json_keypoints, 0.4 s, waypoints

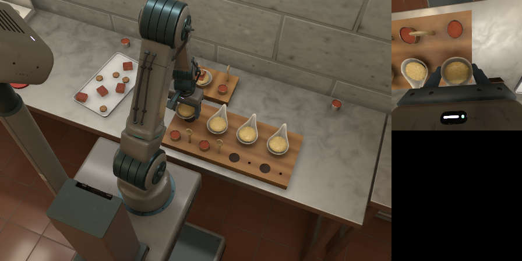R 389 18 75, 1 0 -100, 1 100 0, 71. Base. Camera -364 -349 1279, 49 22 -85, 39 -92 -1
{"arm": {"points": [388.3, 17.6, 194.8, 388.3, -27.6, 74.7, 389.6, 63.3, 74.9]}, "base": [0.0, 0.0, 0.000]}

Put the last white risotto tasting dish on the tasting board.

{"arm": {"points": [387.7, 9.1, 185.9, 389.6, -34.7, 66.1, 389.2, 52.0, 65.7]}, "base": [-0.1, 0.0, 0.000]}
